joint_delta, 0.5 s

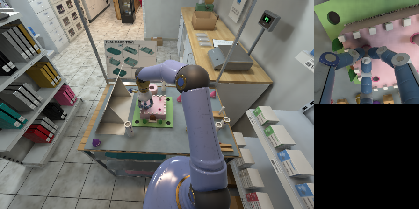R joints -10 44 27 84 -22 57 88, 535 243 118, 0 0 -100, 70 -71 0, 8, tips 0 -12 146, 10 6 146, -11 6 146. Torso joints 588. Base. Camera 16 153 758, 64 2 -77, 3 -100 0

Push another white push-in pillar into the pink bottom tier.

R500499500502500499500504t500498500i501501500m497501500
